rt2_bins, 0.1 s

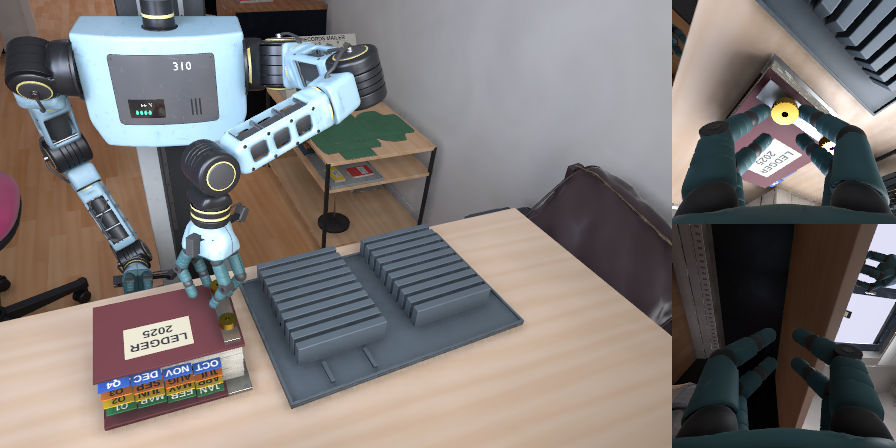R 267 -111 622, 98 15 13, -15 12 98, 16, tips 19 -16 131, 19 17 131, -19 16 131, -19 -16 131. L 495 51 857, 11 -9 -99, 66 75 0, 28, tips 19 22 131, 19 -22 131, -19 -22 131, -19 22 131. Base. Camera 1111 73 1438, -77 23 -59, 25 97 6

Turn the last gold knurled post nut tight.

0 128 128 128 128 128 128 217 128 128 128 128 128 128 128 128 128 128 128 128 129 131 128 128 128 171 191 128 128 128 128 128 128 128 128 128 128 128 128 128 128 128
